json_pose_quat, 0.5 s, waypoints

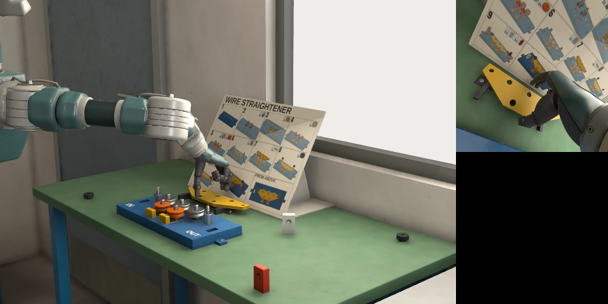R 567 -266 48, -1 0 -100, 99 -15 -1, 82, tips 15 -2 124, 23 95 125, 6 95 125, -10 40 66, -21 39 60. Base. Camera -767 -1571 602, 71 66 -23, 68 -74 -2
{"arm": {"position": [0.567, -0.266, 0.048], "rotation": [0.002, -0.758, -0.652, 0.004], "gripper": 0.082, "thumb": [0.015, -0.002, 0.124], "index": [0.023, 0.095, 0.125], "middle": [0.006, 0.095, 0.125], "ring": [-0.010, 0.040, 0.066], "little": [-0.021, 0.039, 0.060]}, "base": [0.000, 0.000, 0.000]}

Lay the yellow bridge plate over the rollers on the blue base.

{"arm": {"position": [0.567, -0.268, 0.038], "rotation": [0.001, -0.758, -0.652, 0.003], "ring": [-0.010, 0.040, 0.065]}}
